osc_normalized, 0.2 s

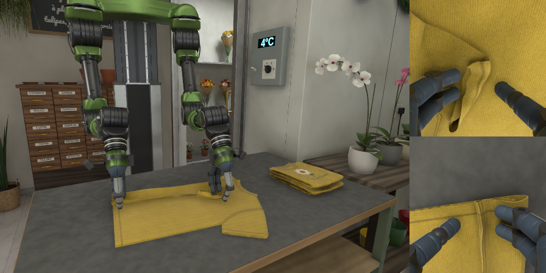R 590 -139 829, -7 0 -100, -100 2 7, 38, tips 0 -28 145, 12 27 147, -12 27 146. L 656 158 830, -7 0 -100, 100 5 -7, 38, tips 0 28 145, 12 -27 146, -12 -27 146. Base. Camera 1301 -146 1166, -91 35 -22, 36 93 1

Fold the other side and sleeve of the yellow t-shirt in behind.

[0.051, 0.003, 0.037, -0.003, -0.023, 0.000, 0.38, 0.000, 0.000, 0.000, 0.000, 0.000, 0.000, 0.000, 0.000, 0.000, 0.038, 0.001, 0.034, 0.004, -0.026, 0.000, 0.40, 0.000, 0.000, 0.000, 0.000, 0.000, 0.000, 0.000, 0.000, 0.000, 0.000, 0.000, 0.000]
